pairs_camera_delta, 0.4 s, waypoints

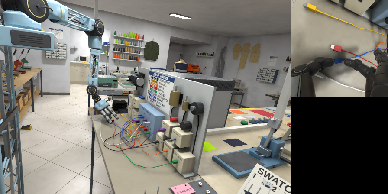R -307 182 1376, 42 86 29, 57 -1 -82, 27, tips 0 -27 157, 30 107 169, 0 23 161, -30 107 170. Base. Camera 565, 11 -96 -24

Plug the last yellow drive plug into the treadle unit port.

position x=+2 y=-19 z=-5 rotation rx=+0.4 ry=+0.3 rz=+0.3 grip=-1 thumb thumb_x=+0 thumb_y=+1 thumb_z=+0 index index_x=+0 index_y=+13 index_z=-9 middle middle_x=+0 middle_y=+0 middle_z=+0 ring ring_x=+0 ring_y=+16 ring_z=-11 | base forward=+0 left=+0 turn_left=+0.0
